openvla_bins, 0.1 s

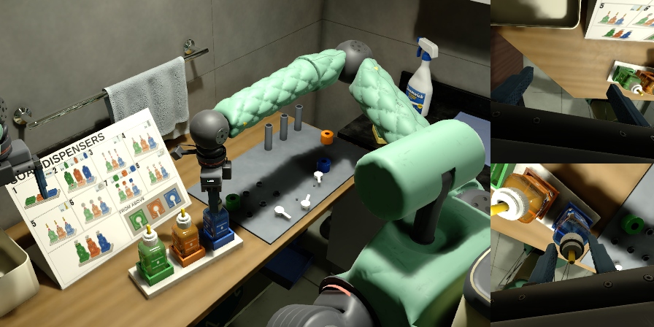R -76 92 1241, 2 81 59, 1 -59 81, 46. L -451 79 977, 1 81 59, 80 -36 49, 110. Camera 1776, -1 -81 -59

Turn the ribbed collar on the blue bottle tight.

128 128 128 128 128 128 93 128 128 128 128 128 128 255
